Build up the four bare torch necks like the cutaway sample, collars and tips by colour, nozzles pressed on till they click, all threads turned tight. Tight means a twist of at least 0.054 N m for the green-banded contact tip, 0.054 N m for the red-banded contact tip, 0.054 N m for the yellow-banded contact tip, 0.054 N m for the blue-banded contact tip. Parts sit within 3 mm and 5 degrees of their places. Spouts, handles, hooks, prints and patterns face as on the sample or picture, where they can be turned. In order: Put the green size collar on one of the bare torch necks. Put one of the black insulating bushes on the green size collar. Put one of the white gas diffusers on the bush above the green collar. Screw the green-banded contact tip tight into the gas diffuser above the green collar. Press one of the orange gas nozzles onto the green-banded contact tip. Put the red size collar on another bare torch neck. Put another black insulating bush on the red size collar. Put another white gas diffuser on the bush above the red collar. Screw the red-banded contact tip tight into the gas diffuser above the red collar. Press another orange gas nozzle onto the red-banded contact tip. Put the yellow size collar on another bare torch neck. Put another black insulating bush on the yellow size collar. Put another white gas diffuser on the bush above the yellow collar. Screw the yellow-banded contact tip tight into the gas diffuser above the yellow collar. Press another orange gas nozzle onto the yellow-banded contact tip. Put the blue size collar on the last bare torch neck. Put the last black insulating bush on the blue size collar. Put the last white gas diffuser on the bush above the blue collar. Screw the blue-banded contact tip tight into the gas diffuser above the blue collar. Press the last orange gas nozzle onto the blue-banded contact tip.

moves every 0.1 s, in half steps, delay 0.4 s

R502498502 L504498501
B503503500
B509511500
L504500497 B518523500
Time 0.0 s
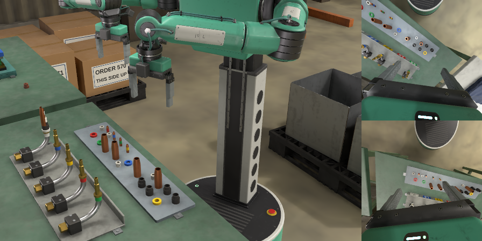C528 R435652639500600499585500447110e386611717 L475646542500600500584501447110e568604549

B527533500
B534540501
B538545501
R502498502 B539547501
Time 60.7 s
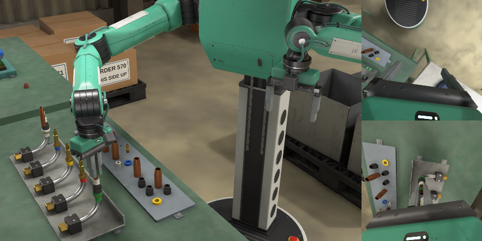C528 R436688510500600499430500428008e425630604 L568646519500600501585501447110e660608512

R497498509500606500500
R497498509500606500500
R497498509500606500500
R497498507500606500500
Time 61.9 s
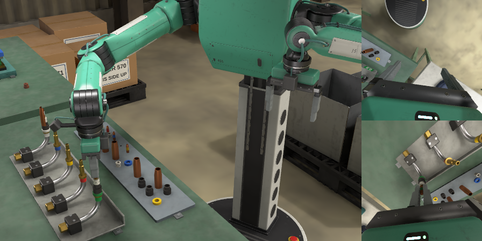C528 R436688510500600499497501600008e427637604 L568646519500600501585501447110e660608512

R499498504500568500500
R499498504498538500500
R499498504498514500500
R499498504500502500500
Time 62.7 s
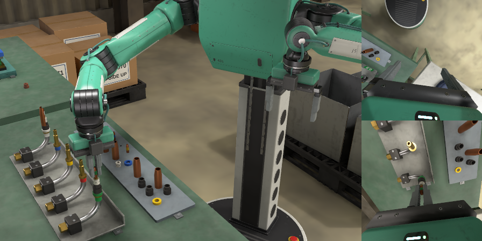C528 R436688510500600499588501547008e429641604 L568646519500600501585501447110e660608512

R501498504500414500500
R500498502498402500500
R500498502498398500500
R499498504500396500500
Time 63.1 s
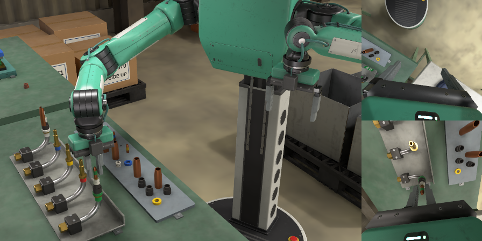C528 R436688510500600500583500555016e429641604 L568646519500600501585501447110e660608512

R499498504500394500500
R500498502500394500500
R500498502500394500500
R500498502500394500500
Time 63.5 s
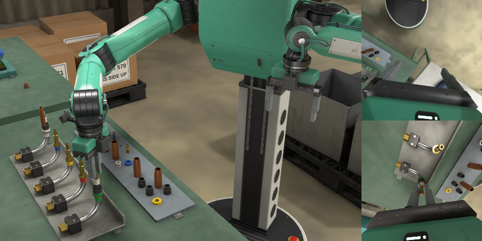C528 R436688510500600499529501596016e428638604 L568646519500600501585501447110e660608512

R501498504500396500500
R501498504500396500500
R498498502498396500500
R498498502498396500500
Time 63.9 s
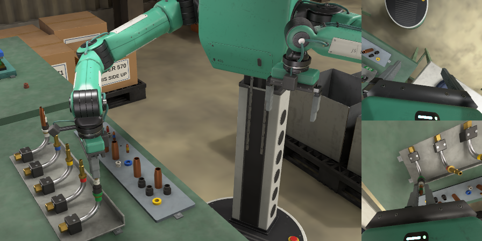C528 R436688510500600500452500588016e427635604 L568646519500600501585501447110e660608512

R501498504500394500500
R501498504500394500500
R501498504500396500500
R498496502500396500500
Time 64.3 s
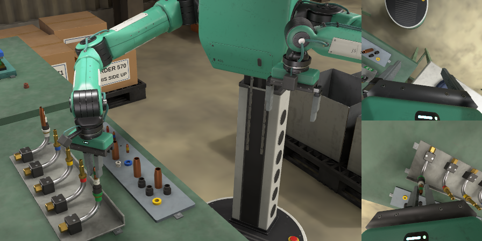C528 R436688510500600500404500529016e426632604 L568646519500600501585501447110e660608512

R498498502500394500500
R500498502500394500500
R501498504500396500500
R501498504500396500500
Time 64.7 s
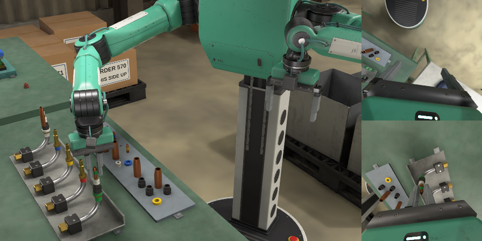C528 R436688510500600499412500453016e425630604 L568646519500600501585501447110e660608512

R499498504500396500500
R498498502500394500500
R500498502500394500500
R500498502500394500500
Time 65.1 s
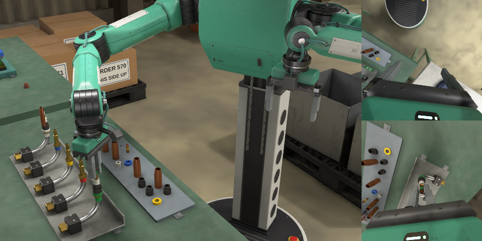C528 R436688510500600500471499404016e425628604 L568646519500600501585501447110e660608512

R501498504500396500500
R501498504500398500500
R500498502500412500500
R500498502500432500500
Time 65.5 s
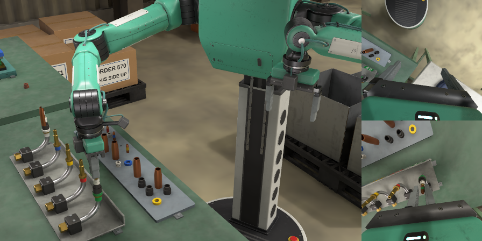C528 R436688510500600500547500412016e425626604 L568646519500600501585501447110e660608512

R500498502500462500500
hold
R499498504
hold
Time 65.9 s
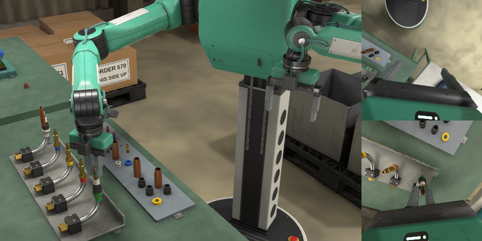C528 R436688510500600500594500465016e424625603 L568646519500600501585501447110e660608512

R499498504500506500483
R500498502500530500500
R498498502500560500500
R496498503498584500500
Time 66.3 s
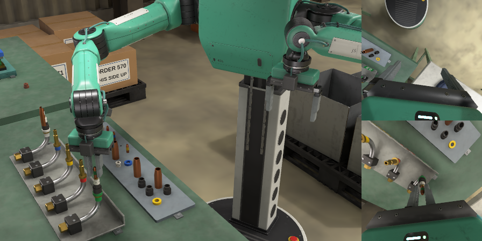C528 R436688510500600500598500482016e424625603 L568646519500600501585501447110e660608512

R496498503498600500500e504514499
R494498503500606500500
R494498503500608500500
R494498503500606500500
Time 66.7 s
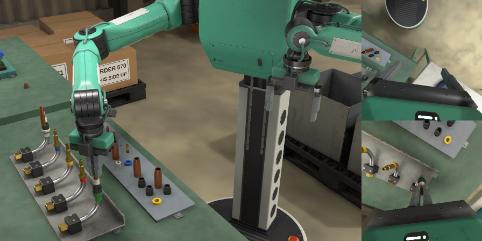C528 R436688510500600500592500461008e425625603 L569646519500600501585501447110e660608512

R495498505500606500500
R495498505500608500500
R493498505500608500500
R493498507500608500500
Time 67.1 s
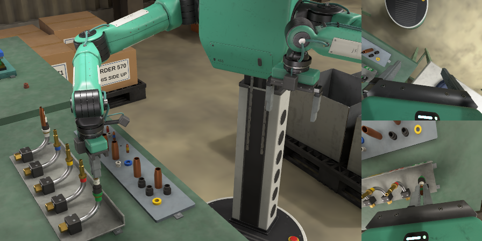C528 R437688510500600500540500409008e425627603 L568646519500600501585501447110e660608512

R493498507500608500500
R495498507500606500500
R495498507500606500500
R495498507500608500500
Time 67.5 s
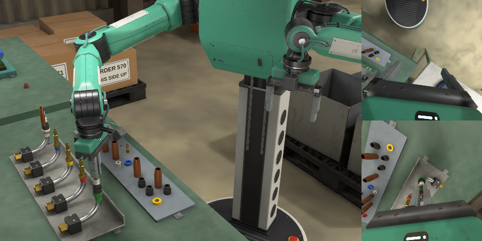C528 R437688510500600499464500407008e425629603 L568646519500600501585501447110e660608512

R495498509502608500500e508518499
R495498509502608500500
R497498509502606500500
R497498509502606500500
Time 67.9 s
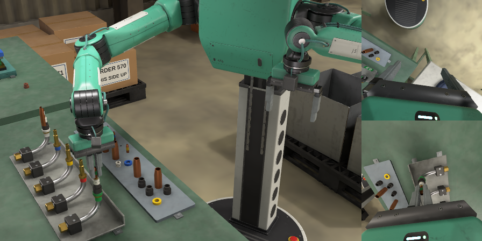C528 R436688510500600499409500459008e425630604 L568646519500600501585501447110e660608512

R497498509502606500500
R497498509500606500500
R499498508500608500500
R499498508500608498500
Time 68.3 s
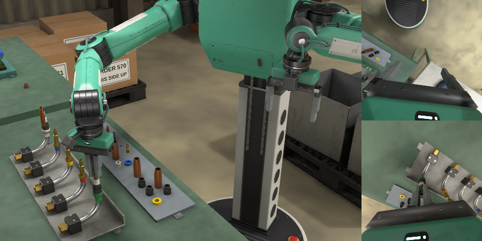C528 R436688510500600499407500536008e426633604 L568646519500600501585501447110e660608512

R499498506500606498500
R499498506500606498500
R499498506500606498500
R499498504500608498500
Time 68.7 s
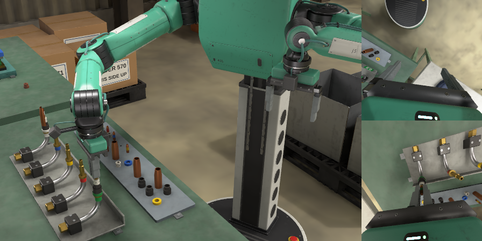C528 R436688510499600499459501591008e427636604 L568646519500600501585501447110e660608512

R499498504500604498500
R499498504498588500500
R499498504500568500500
R498498502500538500500
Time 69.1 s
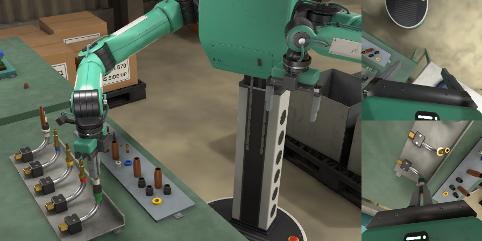C528 R436688510499600500535501594008e428638604 L568646519500600501585501447110e660608512

R498498502498514500500
hold
hold
R498498502500468500510
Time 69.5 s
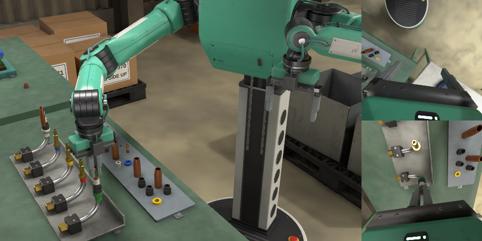C528 R436688510500600500585500553008e429641604 L568646519500600501585501447110e660608512

R498498502500434500509
R498498502498412500500
R501498504498402500500
R501498504500396500500
